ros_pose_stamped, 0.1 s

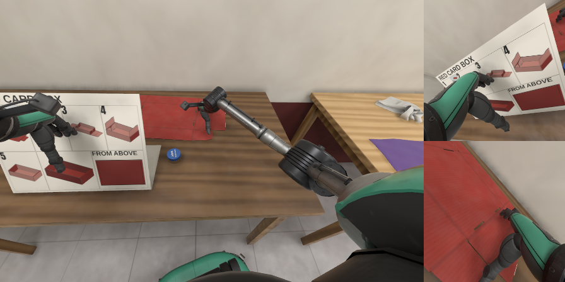R 659 -204 810, 0 -2 -100, 100 -8 0, 96, tips 14 -36 106, 21 130 107, 4 130 108, -13 131 105, -31 125 84. L 478 213 989, 0 0 -100, -100 0 0, 96, tips 15 12 123, 21 -106 124, 4 -106 125, -13 -107 122, -28 -104 102. Base. Head -20 42. Camera 127 -29 1306, 62 -25 -74, -34 -94 4
right_pose: {position: {x: 0.6588, y: -0.2040, z: 0.8100}, orientation: {x: 0.734, y: 0.679, z: -0.008, w: 0.008}}
right_gripper: {position: 0.0960}
right_thumb: {thumb_x: 0.0145, thumb_y: -0.0364, thumb_z: 0.1061}
right_index: {index_x: 0.0209, index_y: 0.1299, index_z: 0.1075}
right_middle: {middle_x: 0.0039, middle_y: 0.1302, middle_z: 0.1081}
right_ring: {ring_x: -0.0127, ring_y: 0.1311, ring_z: 0.1046}
right_little: {little_x: -0.0305, little_y: 0.1246, little_z: 0.0839}
left_pose: {position: {x: 0.4783, y: 0.2134, z: 0.9889}, orientation: {x: 0.707, y: -0.707, z: 0.000, w: 0.000}}
left_gripper: {position: 0.0960}
left_thumb: {thumb_x: 0.0151, thumb_y: 0.0120, thumb_z: 0.1231}
left_index: {index_x: 0.0211, index_y: -0.1057, index_z: 0.1242}
left_middle: {middle_x: 0.0040, middle_y: -0.1062, middle_z: 0.1253}
left_ring: {ring_x: -0.0125, ring_y: -0.1069, ring_z: 0.1215}
left_little: {little_x: -0.0281, little_y: -0.1044, little_z: 0.1022}
base: {forward: 0.0000, left: 0.0000, turn_left: 0.000}
head: {pan: -0.349, tilt: 0.734}

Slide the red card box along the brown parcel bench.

right_pose: {position: {x: 0.6770, y: -0.1681, z: 0.8060}, orientation: {x: 0.741, y: 0.671, z: -0.003, w: 0.011}}
right_thumb: {thumb_x: 0.0151, thumb_y: -0.0365, thumb_z: 0.1060}
right_index: {index_x: 0.0209, index_y: 0.1299, index_z: 0.1076}
right_middle: {middle_x: 0.0040, middle_y: 0.1297, middle_z: 0.1086}
right_ring: {ring_x: -0.0126, ring_y: 0.1313, ring_z: 0.1044}
right_little: {little_x: -0.0306, little_y: 0.1246, little_z: 0.0839}
left_pose: {position: {x: 0.4784, y: 0.2137, z: 0.9886}, orientation: {x: 0.707, y: -0.707, z: 0.000, w: 0.001}}
